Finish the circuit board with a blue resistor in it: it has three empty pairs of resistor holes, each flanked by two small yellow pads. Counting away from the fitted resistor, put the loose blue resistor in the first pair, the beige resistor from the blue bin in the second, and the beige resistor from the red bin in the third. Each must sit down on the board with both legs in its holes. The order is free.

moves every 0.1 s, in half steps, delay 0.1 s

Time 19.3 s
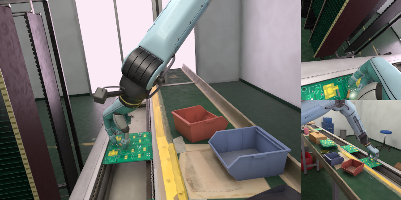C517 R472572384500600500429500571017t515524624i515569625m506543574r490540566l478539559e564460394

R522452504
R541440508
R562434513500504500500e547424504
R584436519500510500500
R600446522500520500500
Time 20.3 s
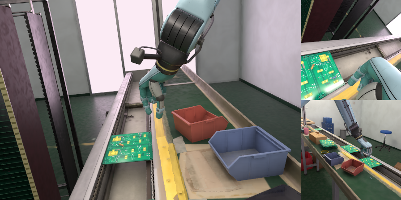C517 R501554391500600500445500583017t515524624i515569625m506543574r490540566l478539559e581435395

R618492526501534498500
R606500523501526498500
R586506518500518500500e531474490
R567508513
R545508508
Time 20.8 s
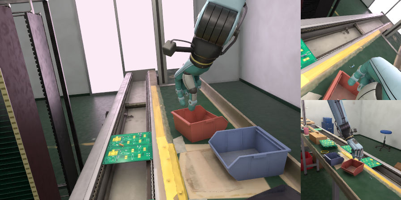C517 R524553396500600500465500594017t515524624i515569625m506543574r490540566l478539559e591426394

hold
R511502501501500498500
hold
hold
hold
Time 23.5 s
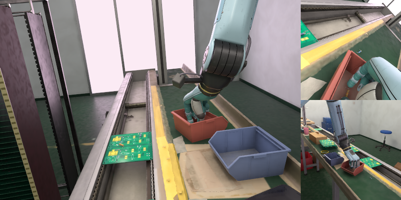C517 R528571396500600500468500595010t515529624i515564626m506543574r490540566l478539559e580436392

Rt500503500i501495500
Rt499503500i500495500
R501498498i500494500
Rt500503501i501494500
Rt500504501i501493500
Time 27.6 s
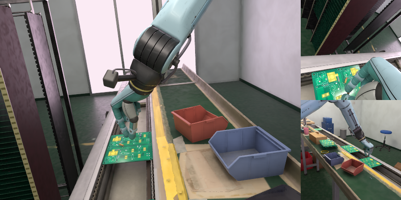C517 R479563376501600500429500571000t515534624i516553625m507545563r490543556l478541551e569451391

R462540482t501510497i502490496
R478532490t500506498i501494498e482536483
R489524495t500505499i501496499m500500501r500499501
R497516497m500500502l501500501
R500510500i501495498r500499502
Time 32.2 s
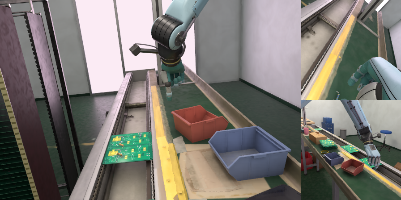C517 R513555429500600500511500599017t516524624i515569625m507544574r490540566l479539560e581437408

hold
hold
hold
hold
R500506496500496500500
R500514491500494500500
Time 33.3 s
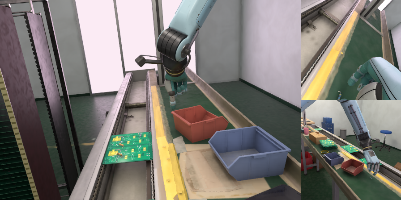C517 R515564430500600500508500600017t516524624i515569625m507544574r490540566l479539560e578441408

R503534499
R502524501
R503516499
R503510499
R501508498
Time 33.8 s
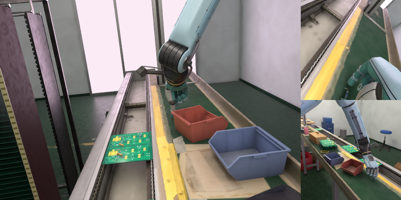C517 R515571430500600500508500600017t516524624i515569625m507544574r490540566l479539560e575445408

hold
Rt500500501
Rt500503500i501497500
Rt500508499i501492499m500500498r500501498l500501498
Rt501513497i502487497m500500497r500500497l501500497
Rt501510498i501492498m500500497r500500497l501500497
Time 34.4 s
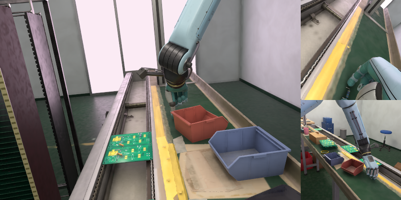C517 R515572430500600500508500600014t515526624i516566625m507544574r490540565l479539559e574446408

Rt501508498i501493498m500500497r500500497l501501497
R502496501t500505499i500496499m500500497r500500497l501500498
Rm500500497r500500497l500500498
Ri500496499m500500497r500500497l500500498
R503496499m500500497l500500498
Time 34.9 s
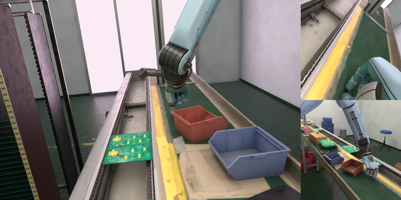C517 R515572430500600500508500600000t516536622i517557623m507544568r490540561l479540555e574446408

Rm500500497r500501497l500501498
Rm500500497l500501498
Rm500500497
Rm500501498r499501499l500501499
R501496498
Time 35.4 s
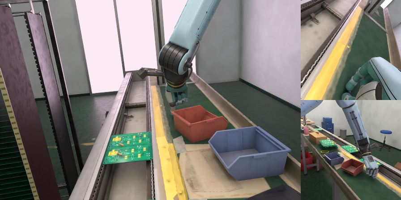C517 R515572430500600500508500600000t516536622i516557623m507544564r491541557l479541552e574446408

hold
Rr500502499
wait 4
R502496501
R502494501
R502490501
R503484499
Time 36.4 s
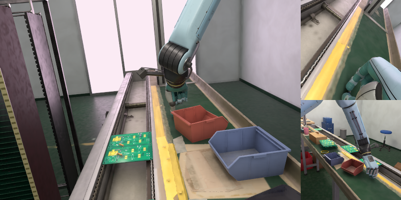C517 R515572430500600500508500600000t516536622i516557623m507545563r490543556l478542551e575445408

R503478499
R503470499
R501460498
R500446500
R500444500
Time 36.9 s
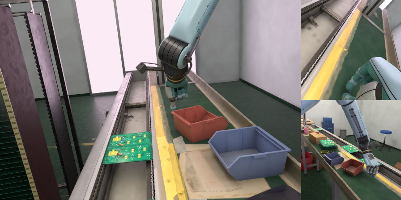C517 R515567430500600500508500600000t516536622i516557623m507545563r490543556l478542551e577443409

R502452501
R503464499e516478494
R503476499e511486494
R501482498e507490494
hold
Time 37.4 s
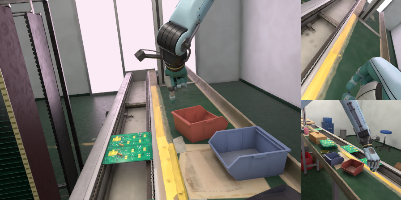C517 R515558430500600500508500600000t516536622i516557623m507545563r490543556l478542551e581437408

hold
hold
hold
R491490491
R478482481500498500500
R463474470500492500500
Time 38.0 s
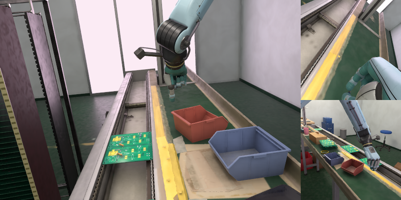C517 R515557430500600500508500600000t516536622i516557623m507545563r490543556l478542551e581437408

R456474462500486500500
R450480459500478500500
R451490458500468500500
R452498460499462502500
R453504463499456502500
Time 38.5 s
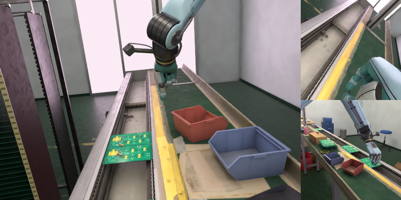C517 R506553422501600500496500600000t516536622i516557623m507545563r490543556l478542551e580438406

R455508464499454502500
R456510462500454500500
R458510463500454500500
R457510465500454500500e492510494
R457508465499454502500
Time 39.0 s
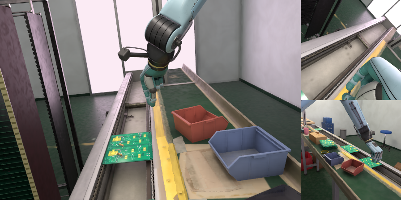C517 R496555414501600500464500593000t516536622i516557623m507545563r490543556l478542551e578440405

R456510462499454502500
R454512461499456502500
R452516460499460502500
R449522459499470502500
R448530456500480500500
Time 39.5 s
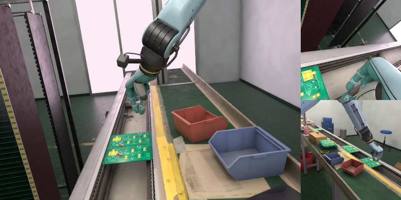C517 R486558407500600500436500577000t516536622i516557623m507545563r490543556l478542551e575444405

R446538455500488500500
R447542458
R457542465
R469538472
R482530483
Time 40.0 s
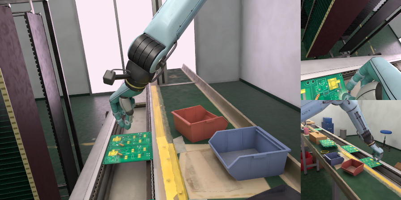C517 R475566398501600500429501570000t516536622i516557623m507545563r490543556l478542551e567455402

R491524491
R497516497
R501510498
hold
hold
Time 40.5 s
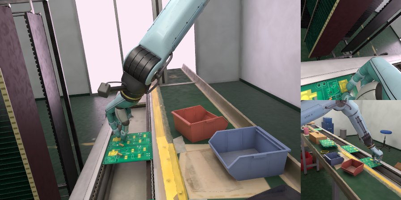C517 R472572396501600500429501570000t516536622i516557623m507545563r490543556l478542551e564460401

hold
hold
Rt500501500i500501500m499500502r500499502l500500501
Rt500494501i499507501m499499504r500499504l501497503
Rt500489502i499511502m500497508r500497507l501498507
Ri499511502m500499508r500498508
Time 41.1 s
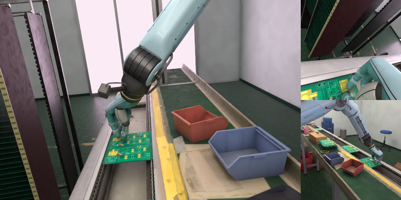C517 R472572396501600500429501570004t516534623i516561624m506544566r490542559l479540553e564460401

Rt499493501m500500506l500500504
Ri499504501m500501504r500500502l500500502
Ri499503501r500500501
Rr500500501l500500501
hold
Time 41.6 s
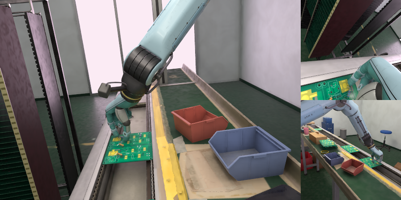C517 R472572396500600500429500570017t515525624i515569626m507543574r490540565l479539559e564460401

hold
hold
Ri500501500
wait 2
R502490501i499500500
R504478500
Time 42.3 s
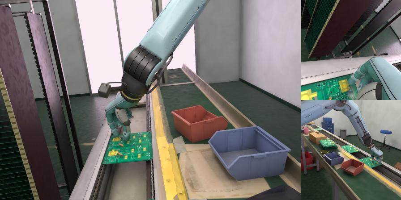C517 R472572396500600500429500570017t515524624i515570626m507544574r490540566l478539560e564460401

R511452501i500499500
R520434500e529450500
R518444499
R512466499
hold
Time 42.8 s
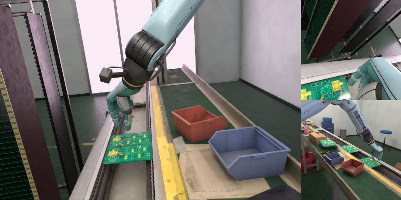C517 R474563396500600500429500570017t515524624i515569626m507544574r490540566l478539560e568453401

hold
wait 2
Rt500496501i500505501
Rt500485502i499517502
Rt500473501i500529500
Rt500469498i500529497
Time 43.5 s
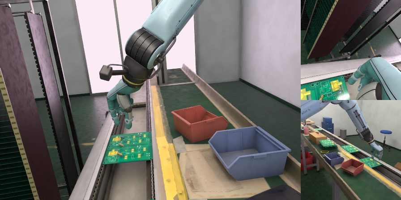C517 R475562396501600500429500570025t515520625i515576627m507544574r490540566l478539560e569452401

Rt501477497i501519496
hold
hold
hold
hold
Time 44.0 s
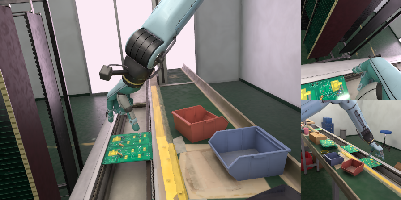C517 R475562396501600500429500570071t516488623i515604624m507544574r490540566l478539560e569452401

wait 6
R505494498500500509500t499505501i500499500
R506490496501500516500t499509501i500496501
R510486493501500527500t500511501i500493501
R510482492502500534500t500511500i500493500
R514482489499500539500t500509497i500494499
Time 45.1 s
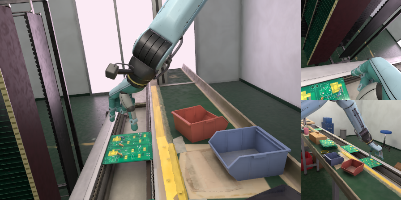C517 R475561395490600500429493570056t515498624i515595627m507544574r490540566l478539560e570450399

R514482489500500544500t500510491
R514482489500500544500t501511485i500495494
R515482487499500546500t501510485i500493489
R513482486499500546500t501509490i500491485
R513482486501500547500t500505496i501491487
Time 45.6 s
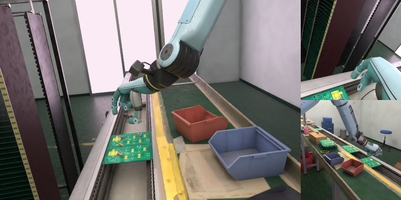C517 R476557393461592501435472570034t516515609i515583618m507544574r490540566l478539560e574444392

R511482485499500546500t500503499i501491493
R510484487500498544500t500504500i500497497
R509486489498498537500i500497499
R506488492500500529500t499499500
R505492494501500518500t500501499i501494498m500500499r500500499l501500499
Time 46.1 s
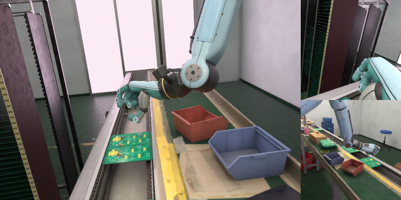C517 R477554391435576500446454570023t516521607i516574608m507544574r490540566l478539560e572447393

Rt500498500i500499500m499500500r499500500l501500500
R503496499500500504500t501500500i500499500r499500500
Rt501505499i501495499m500500499r500500499l500500499
Rt501500500i500500501m500500501r501500500l500500501
Rt500501500i500501501
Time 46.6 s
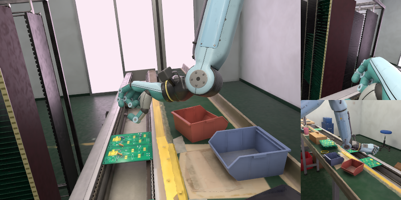C517 R477553390431572500449451570019t517523606i517569607m506544573r490540565l479539559e571449392

Rm500500501r500500501l500500501
R498496499502498501500
R492492498504494502500
R484486497506490505500
R478480496512486508500
